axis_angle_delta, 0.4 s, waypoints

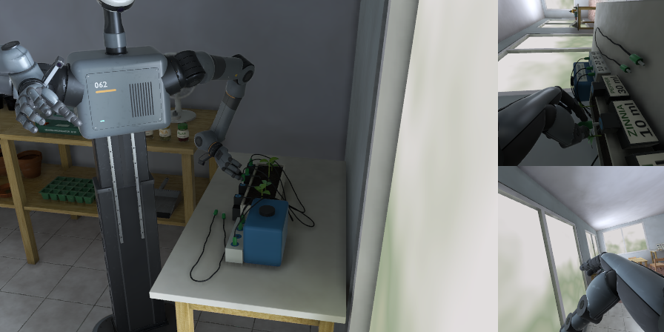R 504 -207 636, 72 51 -47, 69 -58 44, 96, tips 17 -13 122, 29 106 123, 6 107 125, -18 107 121. L -14 444 133, 43 71 -57, -90 37 -22, 0, tips 17 -36 123, 25 -59 124, 6 -45 64, -14 -43 56. Base. Camera 1576 -243 997, -82 37 -43, 41 91 1

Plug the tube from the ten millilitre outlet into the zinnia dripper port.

right position: 0.0 0.0 0.0
left position: 0.0 0.0 -0.4; thumb: 0.5 -1.7 -0.6; index: -0.1 1.6 -0.7; middle: 0.0 0.0 0.0; ring: 0.0 0.0 0.0
base: 0.0 0.0 0.0
